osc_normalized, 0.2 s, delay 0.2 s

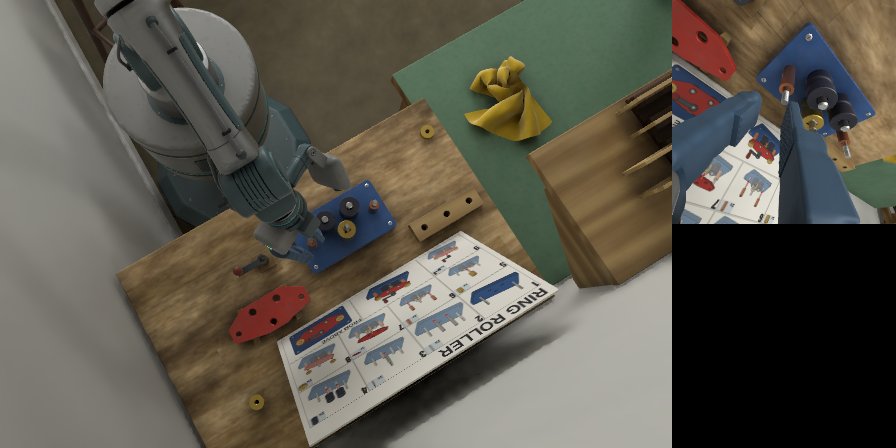R 493 63 117, 28 15 -95, -48 88 -1, 25. Camera 633 26 1033, -15 9 -98, 52 85 0

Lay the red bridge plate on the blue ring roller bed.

[0.062, -0.234, -0.079, -0.082, 0.124, 0.447, -0.44]
